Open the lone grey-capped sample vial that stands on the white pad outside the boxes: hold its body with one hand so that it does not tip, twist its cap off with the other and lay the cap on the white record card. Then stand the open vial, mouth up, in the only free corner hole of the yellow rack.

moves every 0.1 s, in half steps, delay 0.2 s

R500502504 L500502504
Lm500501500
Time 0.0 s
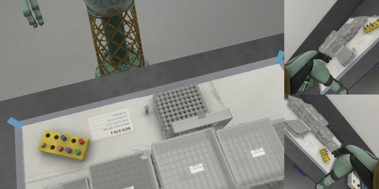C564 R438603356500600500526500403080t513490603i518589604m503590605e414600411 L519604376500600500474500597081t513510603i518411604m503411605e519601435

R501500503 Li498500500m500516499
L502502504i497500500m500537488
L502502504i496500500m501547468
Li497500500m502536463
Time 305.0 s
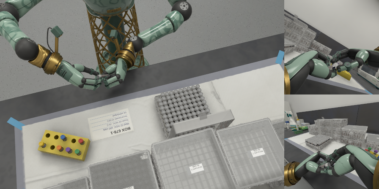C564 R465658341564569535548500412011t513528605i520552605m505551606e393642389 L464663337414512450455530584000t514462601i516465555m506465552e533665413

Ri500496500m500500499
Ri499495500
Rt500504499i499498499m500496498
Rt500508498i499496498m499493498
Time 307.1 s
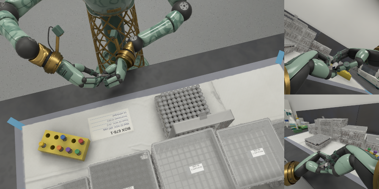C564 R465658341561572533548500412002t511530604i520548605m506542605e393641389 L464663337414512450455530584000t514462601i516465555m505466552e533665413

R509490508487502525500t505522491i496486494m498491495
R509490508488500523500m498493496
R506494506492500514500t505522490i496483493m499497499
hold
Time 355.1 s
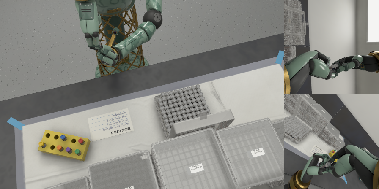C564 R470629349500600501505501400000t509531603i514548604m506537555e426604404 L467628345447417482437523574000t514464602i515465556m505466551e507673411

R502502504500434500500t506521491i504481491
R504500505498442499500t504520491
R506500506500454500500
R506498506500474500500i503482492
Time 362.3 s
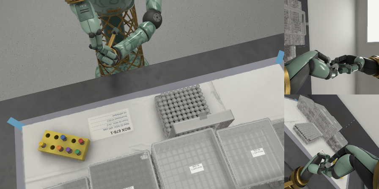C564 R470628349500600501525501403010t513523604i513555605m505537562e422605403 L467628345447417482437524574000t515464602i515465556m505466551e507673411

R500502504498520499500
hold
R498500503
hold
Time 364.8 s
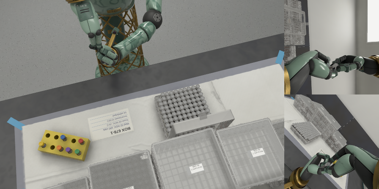C564 R470629349500600500535500406002t514528604i513549605m506538553e420606402 L467628345447417482437524574000t515464602i515465556m505466551e507673411

R504500505500464500500t501511497i502488496
R501498505t502513496i503486495
Rt502516494i503484493
R500500507500500500500t502516494i503483493
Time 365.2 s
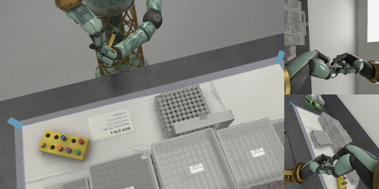C564 R470628349500600500567500426002t513529604i513548605m506538553e417609398 L467628345447417482437524574000t515464602i515465556m505466551e507673411

R501500505t502517494i502482493
Ri501482492
Rt504513496i497485494
Rt503507498i502492497
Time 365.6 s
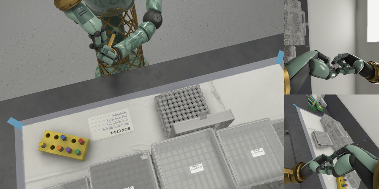C564 R470628349500600500569500428000t512530604i519547605m506538553e417609398 L467628345447417482437524574000t514464602i515465556m505466551e507673411

Rt500501499i506499500
Rt500500499i505501500
Rt500498500i504502500
Rt500497500i501503500
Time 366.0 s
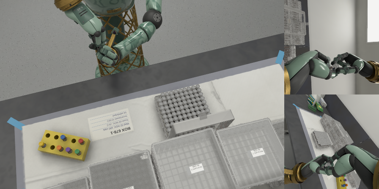C564 R470628349500600500569500427002t512528604i516549606m506538553e417609398 L467628345447417482437524574000t515464602i515465556m505466551e507673411

Rt500497500i501504500
Ri498504500m500499504
Ri497503500m500500505
Rt501499501i496502500m500500505
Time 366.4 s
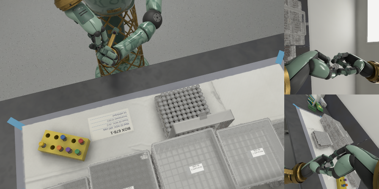C564 R470628349500600500569500427007t512525604i520552606m506538553e417609398 L467628345447417482437523574000t515464602i515465556m505466551e507673411

Ri496501500m500500505
R501500505500504500500m500499504
R501500505500512500500i497501500m500499504
R500500504500528500500
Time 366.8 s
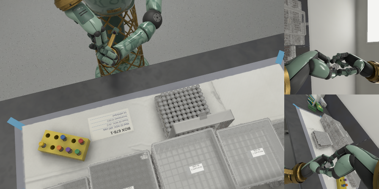C564 R470628349500600500569500427010t512524604i516555606m506537559e417609398 L467628345447417482437524574000t515464602i515465556m505466551e507673411

R500500504500550500500e514490508
R501500503499568502500
R502502504499574502500
R502502504500572500500
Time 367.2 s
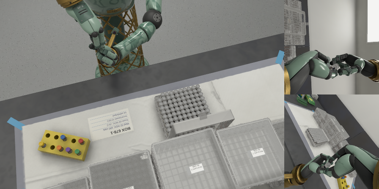C564 R470628349500600501551501414009t512524605i513555606m506536562e418607400 L467628345447417482437524574000t515464602i515465556m505466551e507673411

R501502503500564500500
R500502504498544499500
R500500504498520499500
hold
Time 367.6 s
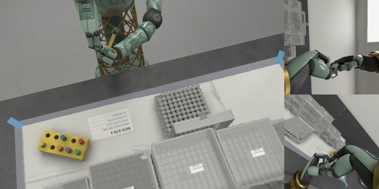C564 R470628349500600501500501400010t512524605i513556606m506536562e428604405 L467628345447417482437523574000t515464602i515465556m505466551e507673411

hold
hold
Rt500502499i500497499
Rt501510497i501489497m500500499
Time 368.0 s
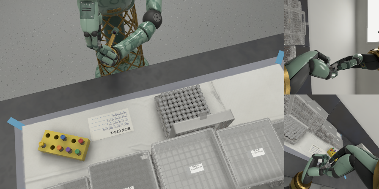C564 R470628349500600500491500400010t512524605i513556606m506536562e430604405 L467628345447417482437524574000t515464602i515465556m505466551e507673411

Rt500504500i500496500m500501500
Rt501506499i501494499m500500499
Rt502517494i503485494m500500498
Rt503528486i505475486m500500497
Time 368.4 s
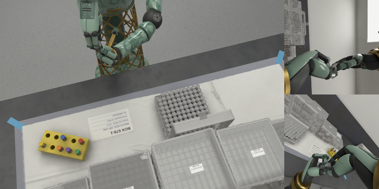C564 R470628349500600500492500400004t513527604i513550605m506537562e430604405 L467628345447417482437523574000t515464602i515465556m505466551e507673411

Rt503526487
Rt504526487i504476487m500500497
Rt506526488
Rt506525488i504477488m500500497
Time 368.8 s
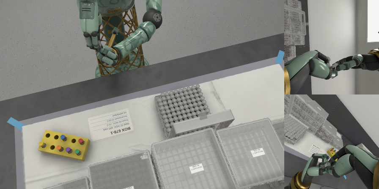C564 R470628349500600500492500400000t511530603i514548604m506537559e429604405 L467628345447417482437523574000t515464602i515465556m505466551e507673411

R501500503500492500500t506523490i503479490
R501502503500476500500t506520491i503482492m500500497
R502502504500458500500t506518493i502485493
R501500505500444500500t505514495i501489495m500500498e461514476
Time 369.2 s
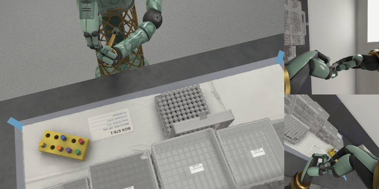C564 R470628349500600501497501400000t511530603i515547604m506537556e429604405 L467628345447417482437523574000t515464602i515465556m505466551e507673411

R501500505500436500500t504509497i501493497m500501498
R501500503500434500500
R502500504500440500500t501505499i501495499
R504500505500450500500t500506498i501494498
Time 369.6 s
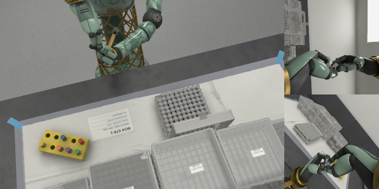C564 R470628349500600501544501410001t514529604i513549604m506538553e419607401 L467628345447417482438524574000t515464602i515465556m505466551e507673411

R504500505500466500500t500508497i501492497
hold
R501500505t501510497i502490497
Rt502515495i503486495
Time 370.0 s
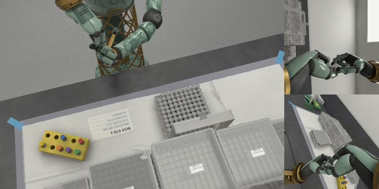C564 R470628349500600501566500425002t514529604i513549604m506538553e417609399 L467628345447417482437524574000t515464602i515465556m505466551e507673411

Rt502519493i503482492
Rt502520492i503480491
Rt504521491i501479489
R501500503i498479489
